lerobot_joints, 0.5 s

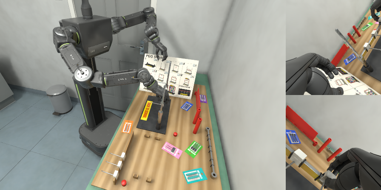R joints 62 20 -60 70 43 -56 24, 682 -63 180, 10 6 -99, 93 35 12, 10, tips 13 28 104, 20 50 106, 5 50 105, -8 35 47, -18 35 42. L joints 121 61 -123 127 59 -63 75, 498 226 293, 5 2 -100, -100 -1 -5, 26, tips 12 -20 104, 20 -58 105, 5 -59 105, -9 -34 55, -18 -33 50. Torso joints 811. Base. Camera 931 -664 706, -43 67 -60, 83 56 4
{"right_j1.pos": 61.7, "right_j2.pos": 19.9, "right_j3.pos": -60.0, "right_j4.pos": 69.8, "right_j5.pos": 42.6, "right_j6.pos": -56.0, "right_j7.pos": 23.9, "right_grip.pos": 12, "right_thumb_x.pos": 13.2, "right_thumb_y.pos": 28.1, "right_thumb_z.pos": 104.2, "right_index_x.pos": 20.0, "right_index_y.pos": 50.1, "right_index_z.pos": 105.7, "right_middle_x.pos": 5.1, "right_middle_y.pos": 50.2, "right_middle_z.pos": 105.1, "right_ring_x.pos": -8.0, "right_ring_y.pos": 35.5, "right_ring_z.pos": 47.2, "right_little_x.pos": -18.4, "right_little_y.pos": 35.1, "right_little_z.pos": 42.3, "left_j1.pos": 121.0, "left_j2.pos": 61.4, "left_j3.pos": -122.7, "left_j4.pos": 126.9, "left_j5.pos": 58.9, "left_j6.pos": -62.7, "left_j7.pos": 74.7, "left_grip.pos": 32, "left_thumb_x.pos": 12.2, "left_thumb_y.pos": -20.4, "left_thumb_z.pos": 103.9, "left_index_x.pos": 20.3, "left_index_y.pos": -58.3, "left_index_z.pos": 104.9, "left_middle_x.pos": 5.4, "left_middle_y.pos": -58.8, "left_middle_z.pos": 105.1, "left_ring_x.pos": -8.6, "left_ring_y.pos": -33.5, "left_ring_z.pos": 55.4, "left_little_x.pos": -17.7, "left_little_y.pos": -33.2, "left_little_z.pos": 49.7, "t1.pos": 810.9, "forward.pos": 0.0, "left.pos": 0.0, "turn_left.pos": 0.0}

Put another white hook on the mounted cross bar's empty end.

{"right_j1.pos": 64.0, "right_j2.pos": 16.1, "right_j3.pos": -60.5, "right_j4.pos": 61.8, "right_j5.pos": 47.0, "right_j6.pos": -59.3, "right_j7.pos": 19.4, "right_grip.pos": 0, "right_thumb_x.pos": 15.0, "right_thumb_y.pos": 43.7, "right_thumb_z.pos": 98.9, "right_index_x.pos": 18.5, "right_index_y.pos": 40.3, "right_index_z.pos": 102.0, "right_middle_x.pos": 5.1, "right_middle_y.pos": 42.7, "right_middle_z.pos": 101.7, "right_ring_x.pos": -8.1, "right_ring_y.pos": 34.7, "right_ring_z.pos": 48.0, "right_little_x.pos": -18.1, "right_little_y.pos": 35.1, "right_little_z.pos": 42.2, "left_j1.pos": 121.1, "left_j2.pos": 61.5, "left_j3.pos": -122.7, "left_j4.pos": 126.9, "left_j5.pos": 58.9, "left_j6.pos": -62.7, "left_j7.pos": 74.6, "left_grip.pos": 32, "left_thumb_x.pos": 12.1, "left_thumb_y.pos": -20.3, "left_thumb_z.pos": 104.0, "left_index_x.pos": 20.3, "left_index_y.pos": -58.4, "left_index_z.pos": 104.9, "left_middle_x.pos": 5.4, "left_middle_y.pos": -58.9, "left_middle_z.pos": 105.0, "left_ring_x.pos": -8.6, "left_ring_y.pos": -33.4, "left_ring_z.pos": 55.3, "left_little_x.pos": -17.4, "left_little_y.pos": -33.2, "left_little_z.pos": 49.8, "t1.pos": 810.9, "forward.pos": 0.0, "left.pos": -0.1, "turn_left.pos": 0.0}
